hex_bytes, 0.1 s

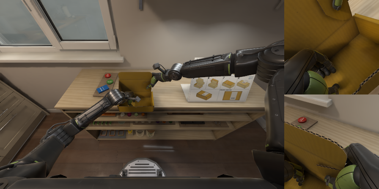R 32 433 455, -52 84 -15, -19 6 98, 5, tips 14 36 123, 21 56 125, 4 56 125, -12 56 121, -28 54 109. L -69 541 396, 11 99 1, -19 3 -98, 25, tips 14 -29 123, 21 -68 125, 4 -71 124, -12 -70 121, -27 -73 109. Base. Head 0 49. Camera 1408, 0 75 66, 100 0 0

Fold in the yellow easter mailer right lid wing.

8087F58068677EA80DE988037E37FF80181C80080181B80080081980080081A800800800800800800800B9E800800800800800800800800800800800800800800800800800800800800
